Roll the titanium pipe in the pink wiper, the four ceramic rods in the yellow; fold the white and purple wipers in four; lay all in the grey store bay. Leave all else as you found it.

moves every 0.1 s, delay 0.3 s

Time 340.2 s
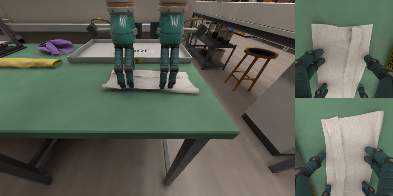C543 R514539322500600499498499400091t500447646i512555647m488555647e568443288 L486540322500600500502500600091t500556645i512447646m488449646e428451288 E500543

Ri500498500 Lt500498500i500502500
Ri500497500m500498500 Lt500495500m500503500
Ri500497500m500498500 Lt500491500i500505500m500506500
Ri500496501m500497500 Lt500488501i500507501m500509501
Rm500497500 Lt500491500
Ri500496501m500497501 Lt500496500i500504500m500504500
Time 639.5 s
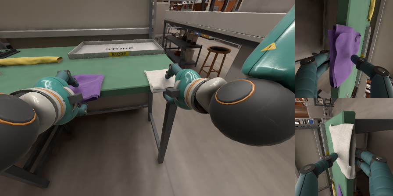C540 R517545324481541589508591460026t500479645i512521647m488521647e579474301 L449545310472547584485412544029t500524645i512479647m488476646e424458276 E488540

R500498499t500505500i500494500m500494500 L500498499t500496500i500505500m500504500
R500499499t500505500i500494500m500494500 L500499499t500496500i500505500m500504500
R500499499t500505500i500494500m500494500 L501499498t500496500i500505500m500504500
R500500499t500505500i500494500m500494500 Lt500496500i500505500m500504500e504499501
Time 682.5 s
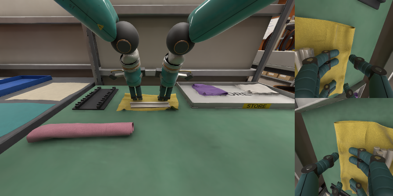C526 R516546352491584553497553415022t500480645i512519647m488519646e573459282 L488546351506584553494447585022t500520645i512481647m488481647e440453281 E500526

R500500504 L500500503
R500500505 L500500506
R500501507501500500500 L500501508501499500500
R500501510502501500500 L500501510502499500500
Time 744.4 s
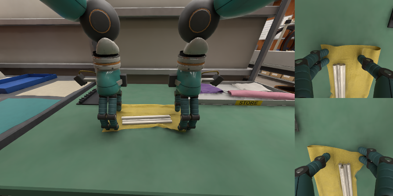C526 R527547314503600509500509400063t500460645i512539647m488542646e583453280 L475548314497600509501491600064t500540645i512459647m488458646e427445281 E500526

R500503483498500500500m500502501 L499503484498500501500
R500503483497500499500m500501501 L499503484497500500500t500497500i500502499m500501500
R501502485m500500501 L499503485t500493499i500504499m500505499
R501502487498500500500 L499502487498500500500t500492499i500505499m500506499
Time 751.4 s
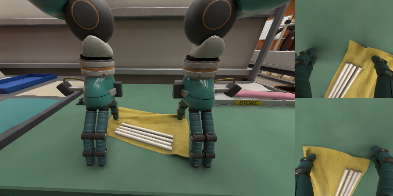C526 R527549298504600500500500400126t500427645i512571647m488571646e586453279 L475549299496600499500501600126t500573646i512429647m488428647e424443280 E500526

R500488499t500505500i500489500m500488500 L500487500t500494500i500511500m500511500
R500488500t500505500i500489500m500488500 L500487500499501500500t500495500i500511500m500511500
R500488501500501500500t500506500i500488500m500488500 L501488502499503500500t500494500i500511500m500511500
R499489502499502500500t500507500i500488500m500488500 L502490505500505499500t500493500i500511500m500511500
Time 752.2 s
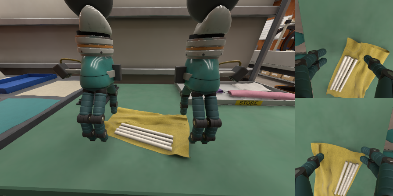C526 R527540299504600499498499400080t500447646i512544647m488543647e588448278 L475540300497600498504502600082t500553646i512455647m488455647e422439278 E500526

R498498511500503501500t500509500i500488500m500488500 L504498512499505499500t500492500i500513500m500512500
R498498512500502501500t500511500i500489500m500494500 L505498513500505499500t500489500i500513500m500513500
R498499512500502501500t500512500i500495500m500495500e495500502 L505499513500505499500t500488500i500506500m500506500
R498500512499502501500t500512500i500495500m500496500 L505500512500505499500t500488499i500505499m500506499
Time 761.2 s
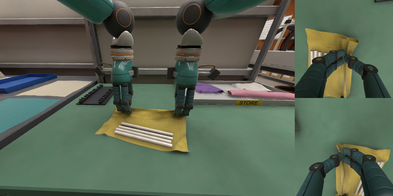C526 R526544317500600498494498400000t500493646i512505647m488504647e583456281 L483545322500600498518502598000t500507646i512495648m488494648e431453284 E500526

hold
hold
hold
hold
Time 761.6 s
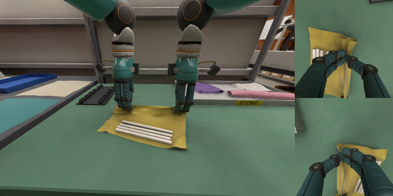C526 R526542318500600498494498400000t500493646i512505647m488504647e584455281 L483543324500600498518502598000t500507646i512495648m488494648e432452284 E500526

hold
R501502500
hold
Li500509496
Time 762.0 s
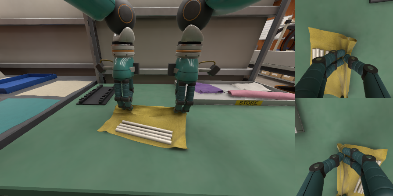C526 R526542318500600498494498400000t500493646i512505647m488504647e584455281 L483543324500600498518502598000t500507646i512495648m488494648e432452284 E500526

R500500500
hold
R500502501 L500502501
R500505502 L500505501
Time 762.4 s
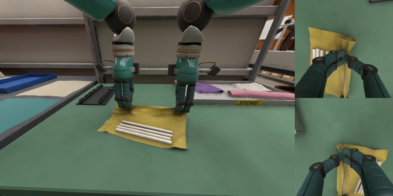C526 R526543318500600498494498400000t500493646i512505647m488504647e584456281 L483543324500600498518502598000t500507646i512495648m488495648e432452284 E500526

R500507502 L499507502
R500508501 L499508502
R501508501 L500508501
R501507501 L501507501
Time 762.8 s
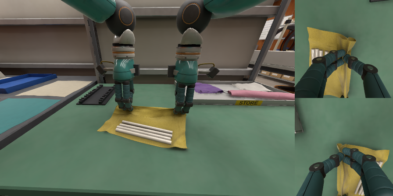C526 R526544319500600498494498400000t500493646i512505647m488504647e583457281 L483545324500600498518502598000t500507646i512495648m488495648e432454284 E500526

R501505501 L501505501
R501503500 L500504501
R501502500
hold
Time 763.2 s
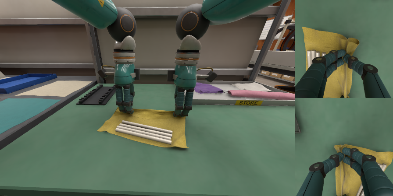C526 R526547319500600498494498400000t500493646i512505647m488504647e583459282 L483547325500600497518503598000t500507646i512495648m488495648e433455284 E500526

hold
R500500500
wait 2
Rt500509496i500493497m500493497 Lt500491495i500507496m500507496
Rt500501498i500501498m500501498 Lt500499497i500499498m500500498
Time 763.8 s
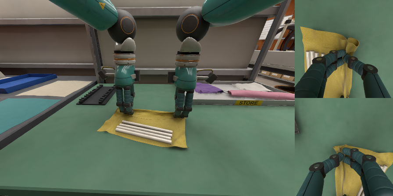C526 R526548319500600498494498400000t500493646i512505647m488504647e583459282 L484548325500600498518502598000t500507646i512495648m488495648e433456284 E500526

Rt500492499i500509499m500510499 Lt500508499i500491499m500491499
Rt500489500i500512500m500512500 Lt500511500i500488500m500489500
Rt500489500i500511500m500512500 Lt500511500i500488500m500489500
Rt500495500m500506500 Lt500506500i500493500m500494500
Lt500502500i500497500
Ri500501500
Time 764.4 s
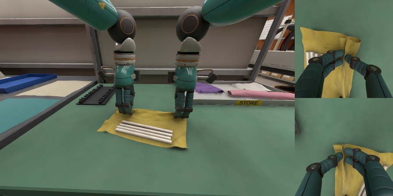C526 R527548319500600498494498400007t500487645i512511646m488511646e583459282 L483548325500600498518502598006t500513645i512489646m488489646e433456284 E500526

hold
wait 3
R500498500 L500498500
R500494500 L500494500
R500490500 L500489499
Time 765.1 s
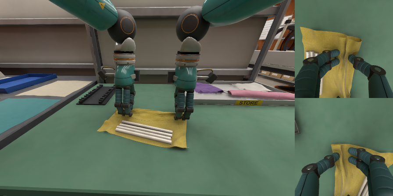C526 R527548319500600498494498400018t500482645i512517646m488517646e583459282 L483548325500600498518502598018t500518645i512483646m488483646e433456284 E500526

R500487500500501500500e500489498 L499485499501501500500
R500487498500503500500 L495485498501502500500
R499488495501505500500 L491488495501504500500
R498492492501506500500 L488492493501504500500
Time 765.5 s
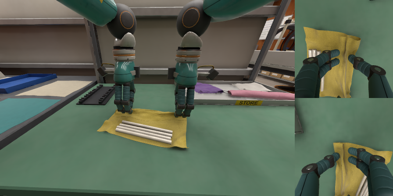C526 R527545319500600498494498400018t500482645i512517646m488517646e583458281 L484545325500600498518502598018t500518645i512483646m488483646e433454284 E500526

R498493491500507500500 L486494492501503500500
R498495490500506500500 L487496492500503500500
R498497491500504500500 L490498494500502500500
R499499495500503500500 L495499497
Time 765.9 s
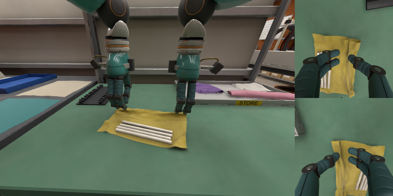C526 R526540317500600500486500401018t500482645i512517646m488517646e584453280 L479540322500600500523500597018t500518645i512483646m488483646e428450282 E500526

R500500498 L498500499
R500500500500500500500
R500500500
hold
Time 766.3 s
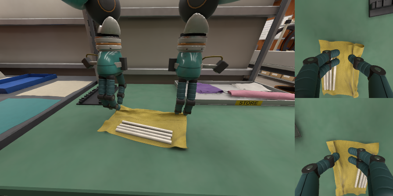C526 R525539314500600500480500402018t500482645i512517646m488517646e585452280 L476539320500600500525500597018t500518645i512483646m488483646e423448281 E500526

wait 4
R499502500 L500502500t500498500i500501500m500501500
R498504501500501500500t500506498i500496499m500495499 L500505500t500490497i500507498m500507498
R498508501t500502500i500498500m500497500 L499508500t500498499i500502499m500502499
R498510501500502500500t500505499i500496499m500496499 L499510500t500490496i500508497m500508497
R497510500t500513495i500490497m500490496 L499511499t500503501i500499501m500499501
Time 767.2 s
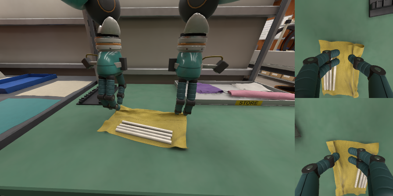C526 R525539314500600500481500402018t500482645i512517646m488517646e585452280 L476539320500600500525500597018t500518645i512483646m488483646e423448281 E500526

R497509500500502500500t500501500i500499500m500499500 L500511499t500497500i500502500m500502500
R497510501t500506498i500495499m500494499 L500510499500499500500t500492497i500506498m500506498
R497510501499501500500t500493504i500504503m500505503 L499510500t500503502i500498501m500498501
R498508500499501500500i500503502 L499508500
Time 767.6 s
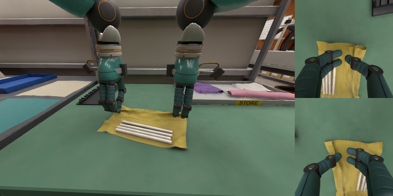C526 R524543314500600500478500402006t500489643i512513645m488512645e584454281 L476543320500600500525500597004t500510643i512489645m488489645e424450281 E500526

R499505500500501500500 L500506499499500500500
hold
Rm500501500
Rt500499500
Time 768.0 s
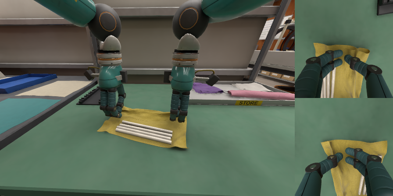C526 R523547314500600499476499403007t500488645i512512646m488511646e582457282 L475548320500600500524500597006t500512644i512488645m488488646e424452282 E500526

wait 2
R500501500 L500501500
R500502500 L499503500
R500503500 L499504500
R500503500 L500503500
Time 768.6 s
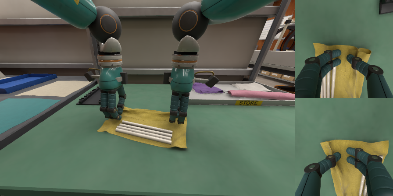C526 R523547314500600499476499403012t500485646i512513647m488514647e582457282 L476548319500600499525501597011t500515646i512486646m488486646e424453282 E500526

R500503500 L500504500t500501500
R500504500
hold
Lt500502501
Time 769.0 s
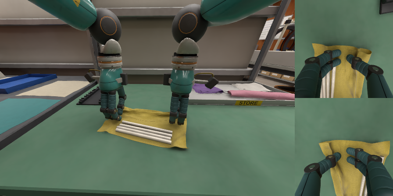C526 R523548315500600499476499403011t500485645i512513647m488514647e582458282 L475549320500600500525500597011t500514645i512486646m488486646e424453282 E500526

hold
Lt500503501
Rt500498501i500501500 Li500500501
Rm500501500 Lt500503502
Lt500503502
R500502499502500500500 L499503500502500500500t500503502
R499502499504500499500 L499502500503500500500
R500502499503500499500t500498501 L499502500502499500500
R500502500 Lt500503501
L500503500500500500500t500503501i500499500
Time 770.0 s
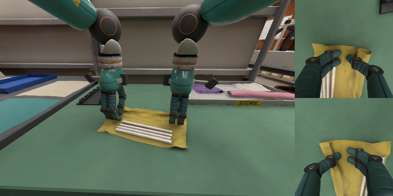C526 R523549315500600501476501403012t500485645i512514647m488514647e582458282 L475549320500600501525499597011t500514645i512487647m488486646e424453282 E500526

hold
hold
R500503501t500489500i500511501m500510501 L500503501t500512500i500489500m500492500
R501503503t500478499i500522500m500521500 L500503502t500523500i500478500m500483500
R501503503t500474499i500527500m500526500 L500503503t500527499i500473499m500480500
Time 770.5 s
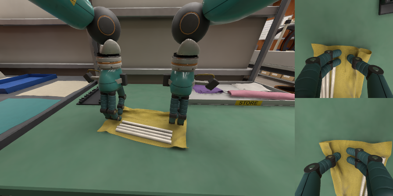C526 R523549314501600504476504403012t500485646i512513646m488514646e582457282 L475549320500600503524497597012t500515646i512487646m488486646e424452282 E500526

R501503502t500484499i500525499m500525499 L501504503t500523498i500475499m500481500
R501503502t500497500i500519499m500519499 L501504502499500499500t500509499i500482499m500485500
R501503503t500502500i500506500m500506500 L501503502t500499500i500493501m500496501
R501503503500500500500t500512499i500488500m500488500 L500503503t500486500i500511501m500509500
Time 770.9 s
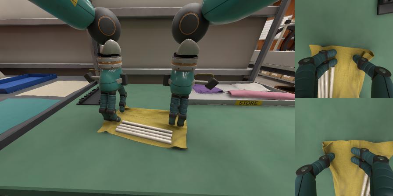C526 R523549315501600504475504403043t500467645i512527646m488527646e582457282 L475549321500600503524497597043t500533646i512472646m488475646e424453282 E500526

R501503503t500520495i500477498m500477498 L500504503t500476497i500522499m500519498
R502503504500500500500t500526493i500472496m500472496 L500504504500500500500t500471493i500528496m500525495
R502503504i500479496m500479496 L501503504i500522496m500520495
R501502504t500508499i500489499m500489499 L501502504t500490498i500512499m500512498
